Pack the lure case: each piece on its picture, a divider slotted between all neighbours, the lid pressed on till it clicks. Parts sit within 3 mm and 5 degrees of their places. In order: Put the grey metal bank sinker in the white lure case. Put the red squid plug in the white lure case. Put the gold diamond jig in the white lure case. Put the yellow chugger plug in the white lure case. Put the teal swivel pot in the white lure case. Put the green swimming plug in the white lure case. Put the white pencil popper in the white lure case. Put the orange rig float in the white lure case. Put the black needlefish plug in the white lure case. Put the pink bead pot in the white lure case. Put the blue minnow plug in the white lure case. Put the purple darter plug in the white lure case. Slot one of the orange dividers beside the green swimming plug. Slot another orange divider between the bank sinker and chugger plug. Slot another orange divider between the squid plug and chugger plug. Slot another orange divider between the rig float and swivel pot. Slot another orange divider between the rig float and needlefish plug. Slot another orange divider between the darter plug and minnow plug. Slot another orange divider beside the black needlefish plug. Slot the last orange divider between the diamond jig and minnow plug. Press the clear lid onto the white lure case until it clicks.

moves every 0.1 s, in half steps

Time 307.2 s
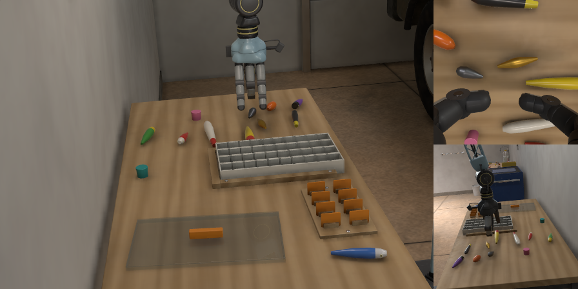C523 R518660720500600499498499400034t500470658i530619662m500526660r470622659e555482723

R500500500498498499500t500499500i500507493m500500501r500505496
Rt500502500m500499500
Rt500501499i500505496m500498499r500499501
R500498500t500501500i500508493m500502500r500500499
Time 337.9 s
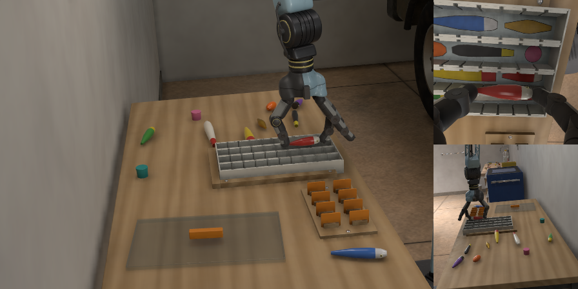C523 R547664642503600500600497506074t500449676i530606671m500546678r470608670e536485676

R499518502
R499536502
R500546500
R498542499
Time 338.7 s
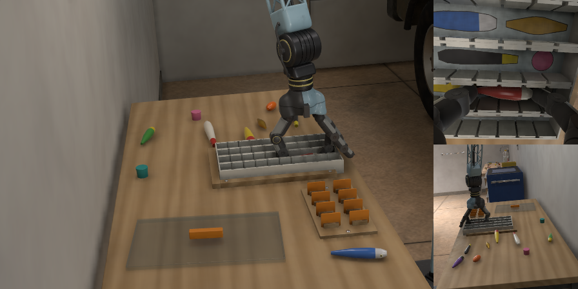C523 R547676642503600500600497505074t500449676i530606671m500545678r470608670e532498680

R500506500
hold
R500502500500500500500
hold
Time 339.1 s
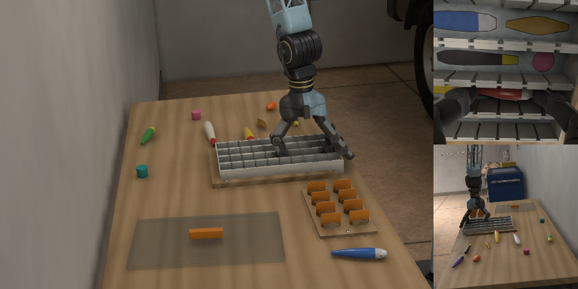C523 R547677642502600500600498505074t500449676i530606671m500546678r470608670e531499681

Rt500503500m500495500r500505497
R502500501t500501500m500498500r500502499
Rt500499500m500501500r500499500
Rr500498501
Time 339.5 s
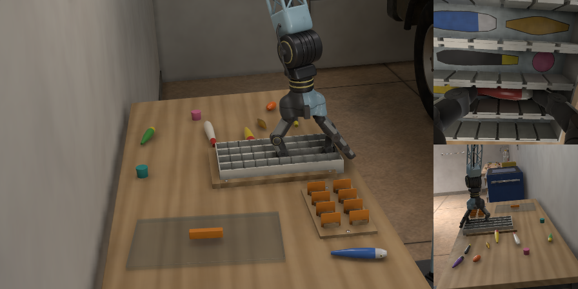C523 R547677642502600500600498505075t500448676i530606671m500547678r470609669e532499681

R500498500t500499500m500501500r500498501
Rt500498500m500501500r500497502
Rt500496500m500503500
Rt500497500
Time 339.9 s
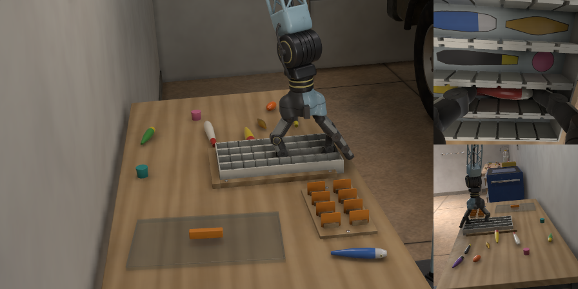C523 R547676642503600500600497505078t500447676i530606671m500548678r470606671e532499681

Rt500499500i500508495m500503500r500508495
R501498498t500501500i500513491r500514490
R501488498i500513491r500515489
R500474500i500510492r500510492
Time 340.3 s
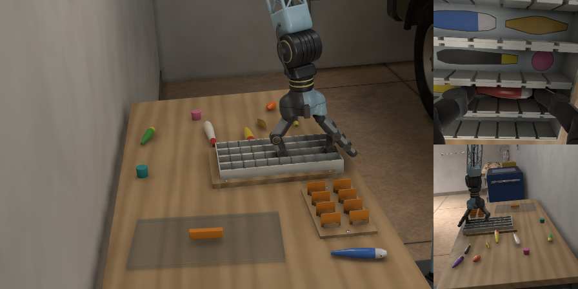C523 R547676642503600500600497505082t500446676i530617664m500551678r470617664e532498680

R497454501i500507494r500505495
R491442499501500503500t500499500i500505496m500502500r500504496
R479452499500500504500t500495500m500506500r500503497
R471470498500500504500t500492500m500509500
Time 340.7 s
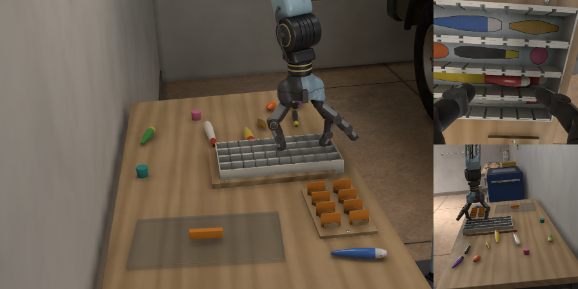C523 R545665642501600500600499505085t500445676i530623658m500553678r470623658e536487678

R459486498500500507500t500489500m500511500
R455492496500500507500t500488500m500511500r500501499
R456496499500500507500t500488500m500512500
R454496498500500507500t500487500m500512500
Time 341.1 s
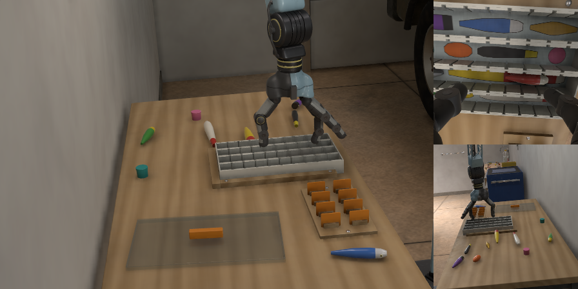C523 R536663642496600500600504505111t500432676i530624657m500566678r470624657e537484676

R454496498499500509500t500487500m500512500e501502514
R457498497499500509500t500489500m500511500e500506519
R464506501500500507500t500488500m500511500
R472516499500500504500t500487499m500511499
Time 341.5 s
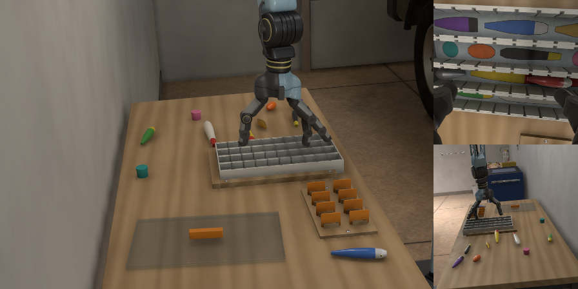C523 R527663642491600500599509505139t500419676i530624657m500581678r470625657e536485677

R483522497t500489500m500509500
R494520499499500502500m500506500
R500512500t500497500
hold
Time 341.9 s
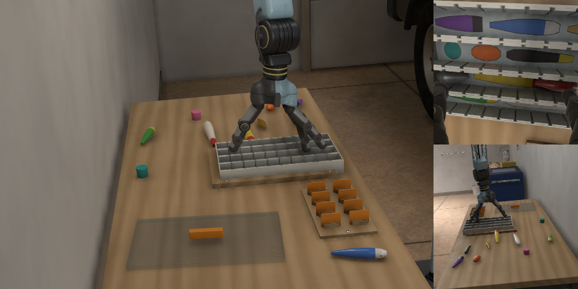C523 R525667641490599499599510505153t500408676i530624657m500591678r470625657e535489678

hold
R500510500
R500520500
R500518500
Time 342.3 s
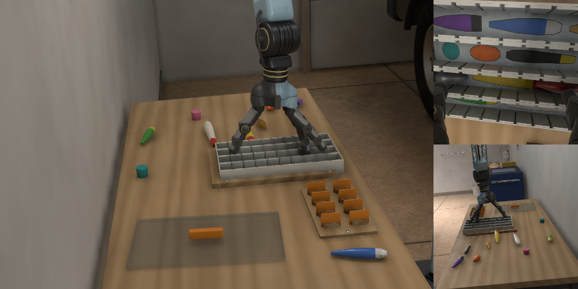C523 R525669641490599499599510505153t500407676i530624657m500591678r470625657e534491679

R500510500
hold
Rm500499500
hold
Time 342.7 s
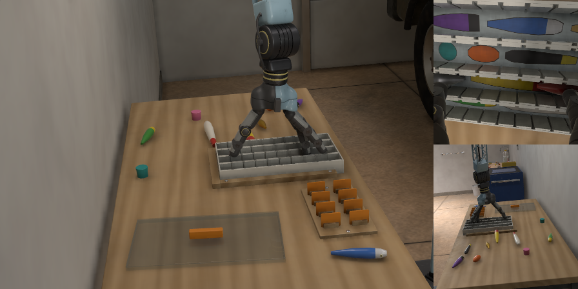C523 R525670641490600499599510505153t500407676i530624657m500592678r470625657e534492679

hold
R506500501m500498501
R513500501501500503500m500497501
R518500502
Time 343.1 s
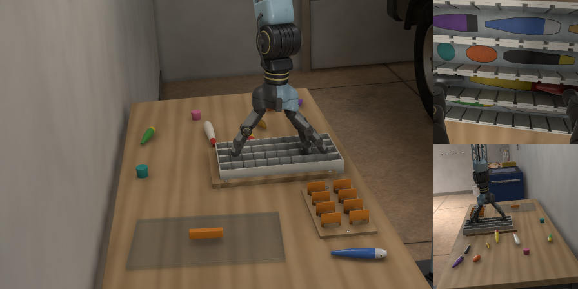C523 R527670641490600500599510505153t500407676i530624657m500591678r470625657e534492680

R518502502
R519502500
R519502500
R519502500
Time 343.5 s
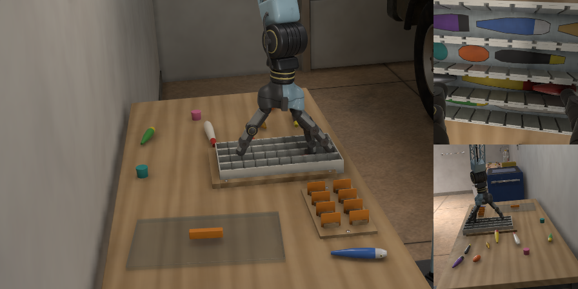C523 R530670641490600500599510505153t500407676i530624657m500589678r470625657e534493682

R519502500m500501500
R519502500m500502500
R519502500
R512502500m500502500
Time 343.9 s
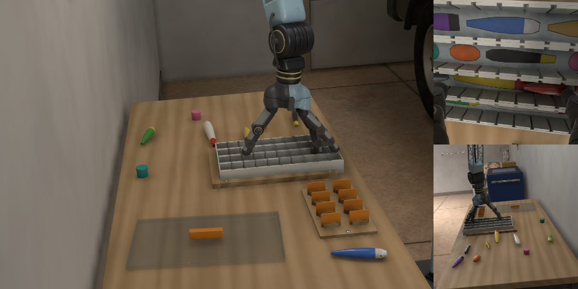C523 R534670641490599500599510506153t500407676i530624657m500590678r470625657e534495685

R504500500m500501500
R500496500
R500492500
R502482501
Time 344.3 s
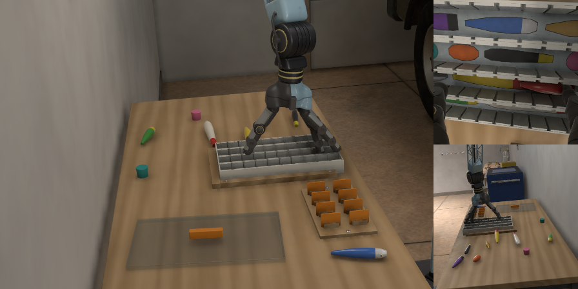C523 R534670642489599500599511505153t500407676i530624657m500591678r470625657e534494686

R506472499m500499500
R524464491509500496500
R548466480520500494500e500462416
R579480464531502491500e488498408
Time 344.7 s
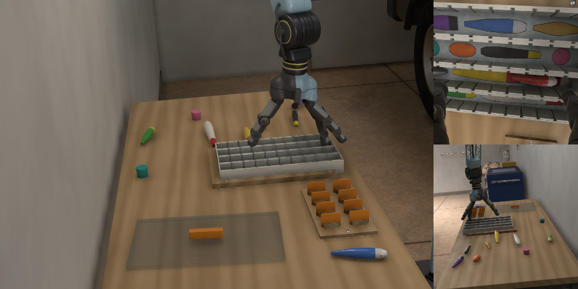C523 R539663640491599505599508506153t500407676i530624657m500590678r470625657e535487678

R596496458537502490500e477538415
R588502467534502490500e479540405
R562502475526502492500e487524410
R534500486515500495500
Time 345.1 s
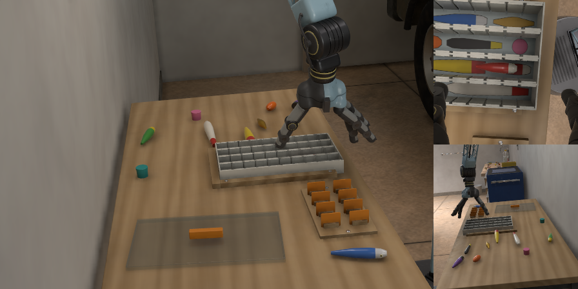C523 R555662634497596527600502505153t500407676i530624657m500590678r470625657e532493660

hold
hold
hold
hold
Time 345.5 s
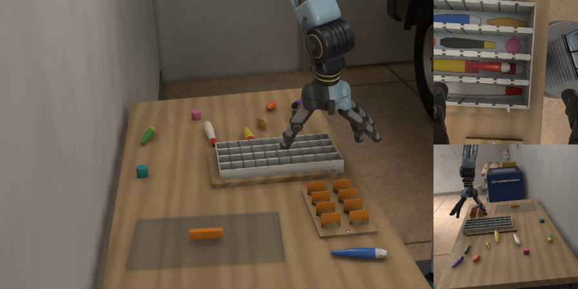C523 R557663633498596529600500506153t500407676i530624657m500590678r470625657e532493658

hold
R493500500498516499500
R485502502497534498500
R472500507494564499500e501502567
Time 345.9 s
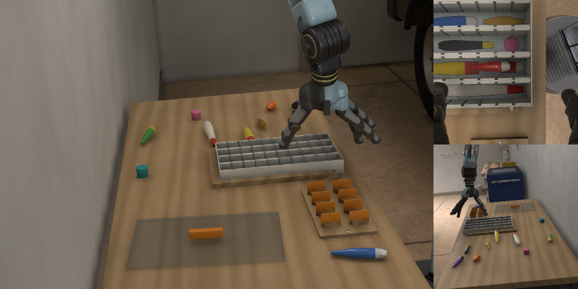C523 R556663633502596528600500495153t500407676i530624657m500590678r470625657e532493660

R465500511491588499500e503504594
R457500513488604500500e507504610
R456500515489610503500e513504609
R456500515490612505500e516500599
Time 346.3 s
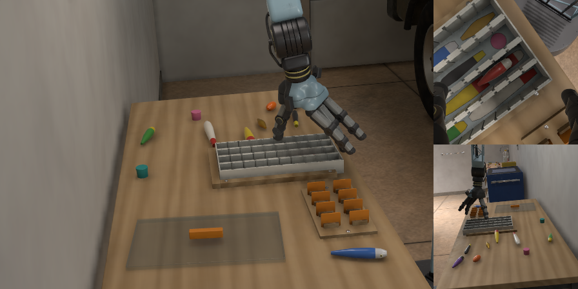C523 R548663635517597515573498432153t500407676i530624657m500590678r470625657e533494680

R458500514489612507500e520488571
R461500514490606508500e516458501
R463500510495600509500e511446448
R465498507496588510500e509450433
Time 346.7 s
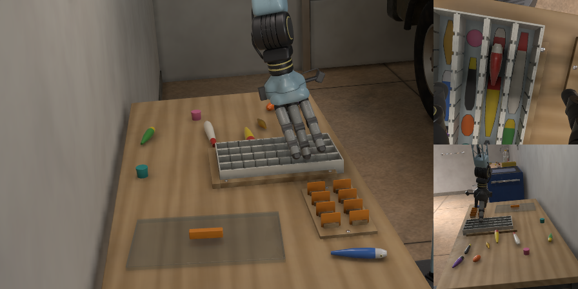C523 R540663637515599496505495400153t500407676i530624657m500590678r470625657e536487683

R471500508498578508500e506462429
R477500511498572508500e505466407
R477500507500570507500
R479500504503566507500
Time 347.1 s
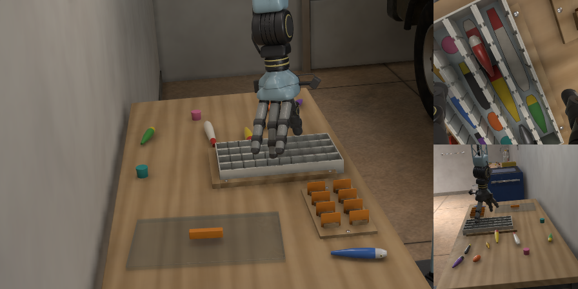C523 R534663639505599488452492412153t500407676i530624657m500590678r470625657e537481666

R475498506503564507500
R474498508505568508500
R470500507506586509500
R465504504508596510500
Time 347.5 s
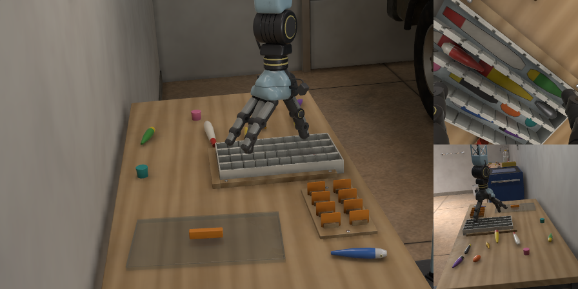C523 R528663640495599491415491449153t500407676i530624657m500590678r470625657e539479646

R467512503507586507500
R476520504507564504500
R488524504505534503500
R497520501503512502500
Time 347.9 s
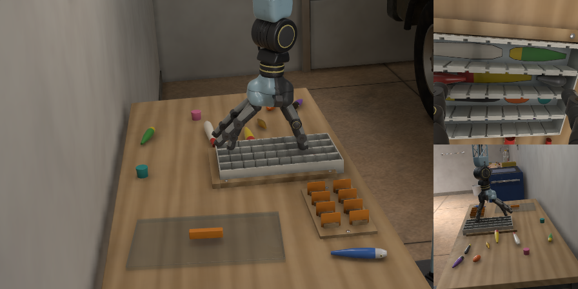C523 R523666642489599499401489494153t500407676i530624657m500590678r470625657e540482634

R501512498502502501500
hold
hold
hold
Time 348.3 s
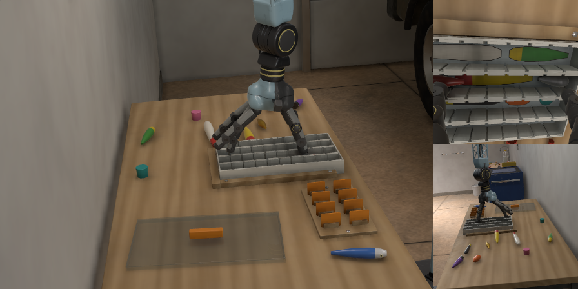C523 R523668641488599499401488495153t500407676i530624657m500590678r470625657e539484632

R497508501
R493516503
R494516501
R498510499
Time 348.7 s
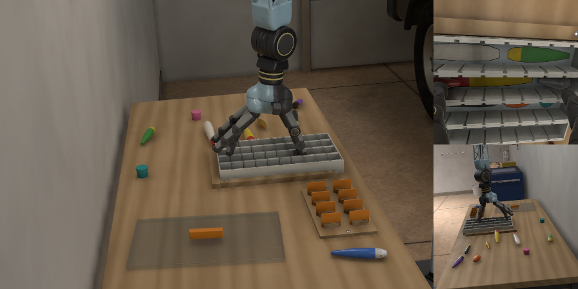C523 R522670642488599500401488495153t500407676i530624657m500590678r470625657e538486632

hold
hold
hold
R507502500
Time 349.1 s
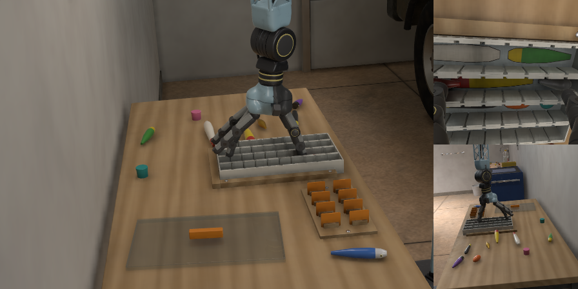C523 R522670641489599500401489495153t500407676i530624657m500590678r470625657e538487632

R514502499
R519502500
R519502500
R519502500
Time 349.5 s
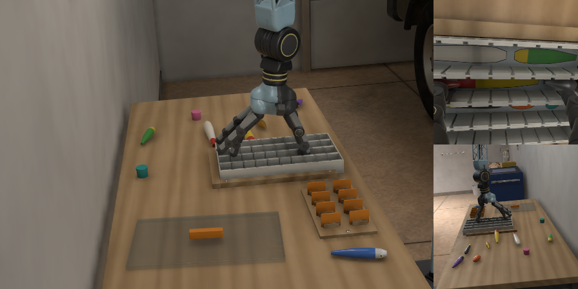C523 R525670641489599500401489495153t500407676i530624657m500590678r470625657e538487631

R519502500e504504479
R519502500e505504477
R519502500e504504479
R513502498e502504485
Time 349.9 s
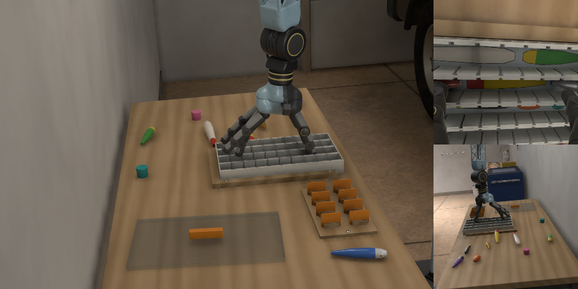C523 R528670641489599499401489495153t500407676i530624657m500590678r470625657e539487628

Re502504489
R502498501
R502494501
R502486501
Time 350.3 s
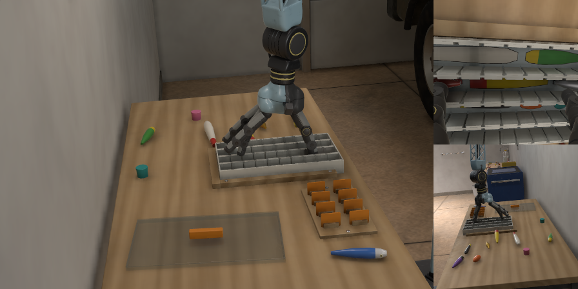C523 R529670641489599500401489494153t500407676i530624657m500590678r470625657e540486628

R502478501
R513468506497500498500
R527462514490500496500
R548472525484500492500e492470601
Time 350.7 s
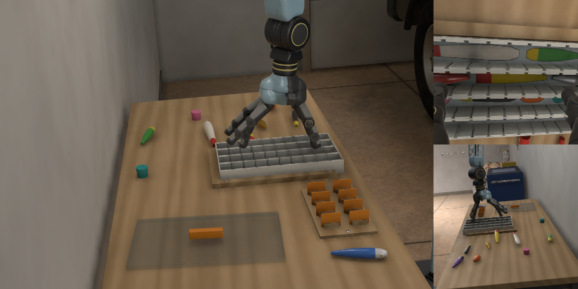C523 R532664642489599497401489495153t500407676i530624657m500590678r470625657e541480633

R564488533476500490500e483488619
R578498537472498488500e481506629
R584500540471498487500e483514631
R575500534472498488500e488516626
